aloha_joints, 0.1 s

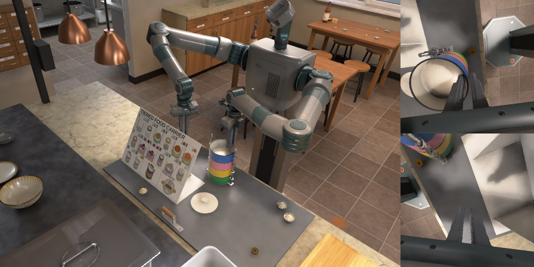R joints 111 39 -124 123 -87 64 17, 502 -199 179, 0 0 -100, 87 -49 0, 14. L joints 87 21 -92 129 -94 89 19, 413 30 188, 0 1 -100, -100 -1 0, 15. Torso joints 821. Base. Camera 1393 709 1102, -60 -54 -59, -69 72 4
[1.526, 0.360, -1.606, 2.246, -1.635, 1.562, 0.329, 0.12, 1.939, 0.686, -2.164, 2.144, -1.513, 1.125, 0.305, 0.11, 0.821, 0.000, 0.000, 0.000]

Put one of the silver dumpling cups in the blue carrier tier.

[1.547, 0.359, -1.587, 2.247, -1.603, 1.571, 0.330, 0.12, 1.939, 0.686, -2.164, 2.145, -1.513, 1.125, 0.305, 0.11, 0.822, 0.000, 0.000, 0.000]
